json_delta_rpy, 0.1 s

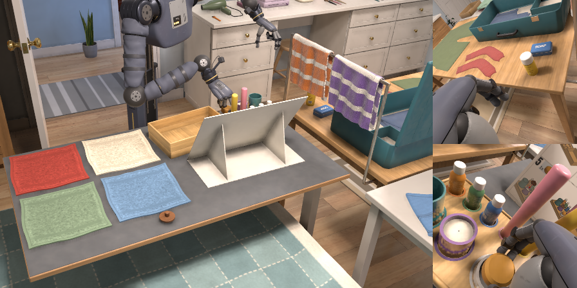R 414 -76 75, 2 17 -98, 98 -19 -2, 39, tips 16 18 124, 24 73 125, 6 72 125, -10 43 56, -22 42 51. L 399 351 223, 8 -16 -98, -98 -18 -5, 78, tips 15 0 124, 24 -93 126, 6 -93 125, -10 -40 66, -21 -39 59. Base. Camera 1239 -1654 1004, -41 74 -53, 87 50 3

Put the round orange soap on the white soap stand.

{"right": {"position": {"x": 0.5, "y": -0.8, "z": -1.8}, "grip": 0.25, "thumb": {"thumb_x": -1.0, "thumb_y": -0.1, "thumb_z": -0.8}}}
